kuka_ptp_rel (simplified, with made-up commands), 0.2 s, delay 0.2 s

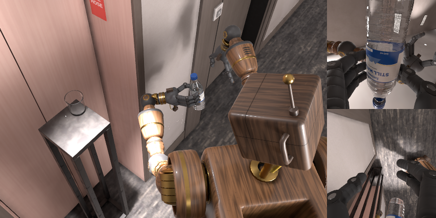R joints 74 -11 34 1 -103 150, 762 -89 1190, 6 9 -99, -76 -65 -10, 56, tips 0 -38 145, 23 36 147, 0 36 147, -23 100 131. L joints 32 5 64 -71 94 12, 615 58 1197, -7 -97 24, 99 -9 -7, 52, tips 0 37 144, 23 -32 146, 0 -33 146, -23 -33 147. Torso joints 905. Camera -302 345 2295, 60 -9 -79, -12 -99 2

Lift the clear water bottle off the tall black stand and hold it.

R: PTP_REL {A1 -0.22, A2 -0.07, A3 0.48, A4 -0.08, A5 -0.24, A6 0.06}
R: GRIP(55.8)
L: PTP_REL {A1 1.20, A2 -2.41, A3 -5.65, A4 -3.98, A5 -6.90, A6 -7.06}
L: GRIP(36.7)
